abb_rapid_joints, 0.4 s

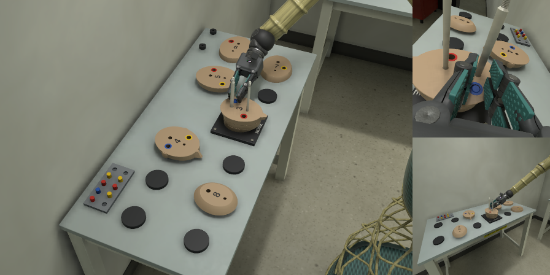R joints 123 45 22 103 36 -43 47, 746 -189 911, 15 92 -37, 99 -16 0, 21. Torso joints 598. Base. Camera 483 945 1932, 21 -65 -73, -95 -31 0
MoveAbsJ [123.3,44.7,22.1,102.9,36.4,-43.2,47.2], vmax, fine, tool0;
g_MoveTo 20.9;
Set_torso [597.8];
Set_base [0.0,0.0,0.0];

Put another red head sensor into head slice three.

MoveAbsJ [125.2,45.0,20.7,102.7,35.6,-44.4,48.5], vmax, fine, tool0;
g_MoveTo 20.6;
